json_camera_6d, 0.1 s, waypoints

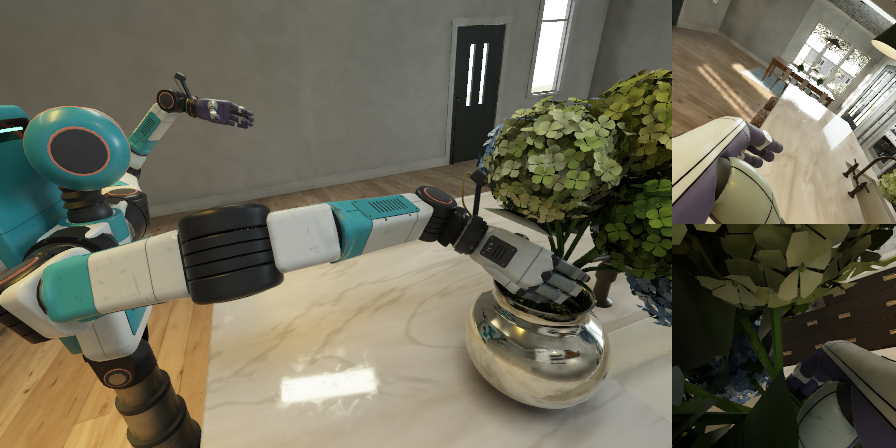R 350 72 468, 89 32 32, 19 38 -90, 34, tips 14 21 122, 20 71 123, 4 69 123, -13 68 119, -28 68 108. L -314 -332 946, 69 53 -50, -70 27 -67, 93, tips 15 10 122, 21 -103 119, 4 -105 123, -13 -106 119, -28 -102 98. Camera 496, -9 -91 -40
{"right": {"position": [0.350, 0.072, 0.468], "rotation": [0.412, -0.867, -0.282, 0.189, 0.383, -0.904], "gripper": 0.034, "thumb": [0.014, 0.021, 0.122], "index": [0.020, 0.071, 0.123], "middle": [0.004, 0.069, 0.123], "ring": [-0.013, 0.068, 0.119], "little": [-0.028, 0.068, 0.108]}, "left": {"position": [-0.314, -0.332, 0.946], "rotation": [0.217, -0.803, -0.556, -0.695, 0.272, -0.665], "gripper": 0.093, "thumb": [0.015, 0.010, 0.122], "index": [0.021, -0.103, 0.119], "middle": [0.004, -0.105, 0.123], "ring": [-0.013, -0.106, 0.119], "little": [-0.028, -0.102, 0.098]}}

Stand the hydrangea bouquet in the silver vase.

{"right": {"position": [0.348, 0.072, 0.469], "rotation": [0.399, -0.871, -0.286, 0.187, 0.383, -0.905], "gripper": 0.019, "thumb": [0.017, 0.051, 0.112], "index": [0.020, 0.056, 0.120], "middle": [0.004, 0.059, 0.120], "ring": [-0.013, 0.062, 0.118], "little": [-0.028, 0.068, 0.108]}, "left": {"position": [-0.314, -0.333, 0.945], "rotation": [0.216, -0.803, -0.556, -0.694, 0.274, -0.666], "gripper": 0.093, "thumb": [0.015, 0.010, 0.122], "index": [0.021, -0.103, 0.119], "middle": [0.004, -0.105, 0.123], "ring": [-0.013, -0.106, 0.119], "little": [-0.028, -0.102, 0.098]}}
